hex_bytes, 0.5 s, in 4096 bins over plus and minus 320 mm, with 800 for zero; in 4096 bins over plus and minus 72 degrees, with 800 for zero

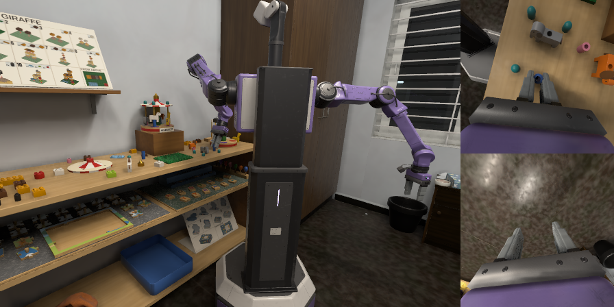R 925 468 1101, 0 100 0, -13 0 99, 60. L -85 309 1403, -28 88 -38, -81 0 59, 16. Base. Camera 1120, 1 24 97, 100 -3 0

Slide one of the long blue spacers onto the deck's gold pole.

8008008008008008005C983384E62D7C27FE875FFF800800800
